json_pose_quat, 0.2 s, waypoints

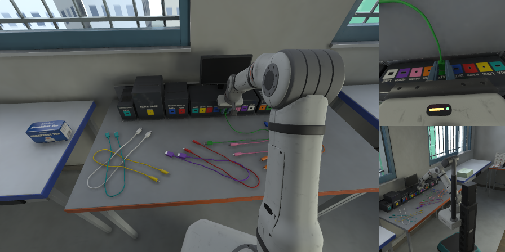R 670 189 50, 32 13 -94, -36 93 0, 15. Base. Head 17 46. Camera 0 174 604, 67 21 -72, 30 -95 0
{"arm": {"position": [0.670, 0.189, 0.050], "rotation": [0.173, -0.182, 0.967, 0.032], "gripper": 0.015}, "base": [0.000, 0.000, 0.000], "head": [0.304, 0.800]}

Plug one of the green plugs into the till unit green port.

{"arm": {"position": [0.679, 0.192, 0.051], "rotation": [0.178, -0.182, 0.966, 0.033], "gripper": 0.000}}
